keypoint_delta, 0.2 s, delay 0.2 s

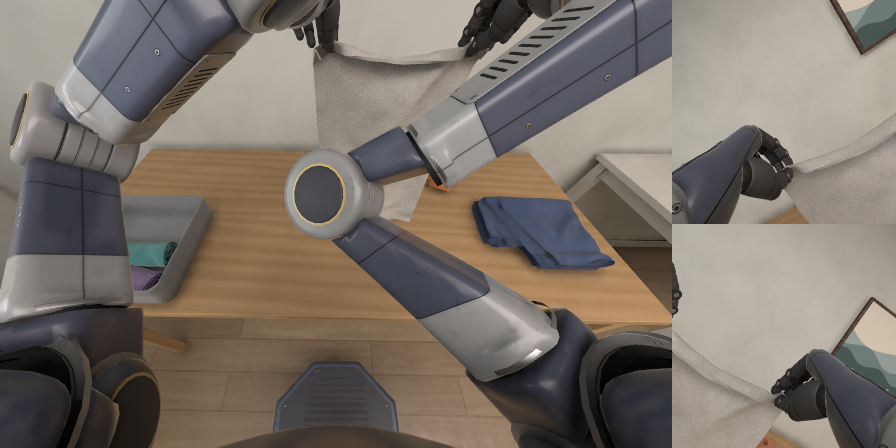R 204 95 418, -10 80 59, 2 -59 81, 0, tips 13 40 125, 25 50 126, 4 53 126, -13 47 122, -28 49 110. L -10 96 421, 11 80 59, 1 59 -81, 0, tips 16 -44 122, 22 -60 126, 4 -56 125, -12 -52 121, -27 -54 109. Base. Head 0 52. Camera 1423, 0 79 62, 100 0 0

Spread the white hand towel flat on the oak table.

R455511433499501497499501497t505529486i494484492m501490495r500500500l500500500 L455512434499501497499501497t502480490i499516494m500507497r500500500l500500500 B500500500 E501500
